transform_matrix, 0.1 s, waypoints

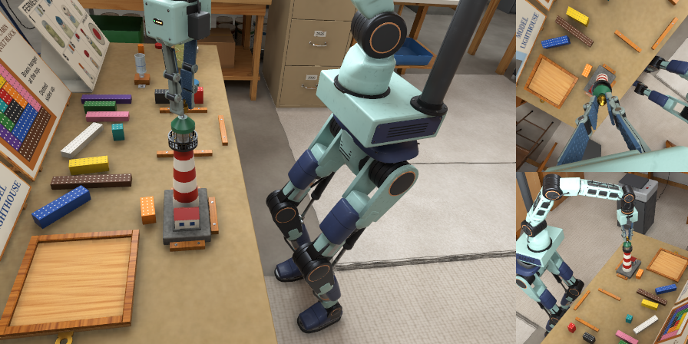R 531 135 290, 1 1 -100, -78 -63 -1, 19. Camera 643 755 644, -32 -70 -64, -94 34 9
matrix: 0.629 -0.777 0.005 0.531 -0.777 -0.629 0.006 0.135 -0.001 -0.008 -1.000 0.290; gripper: 0.019

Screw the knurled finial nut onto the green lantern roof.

matrix: 0.626 -0.780 0.006 0.531 -0.780 -0.626 -0.002 0.135 0.005 -0.003 -1.000 0.284; gripper: 0.000
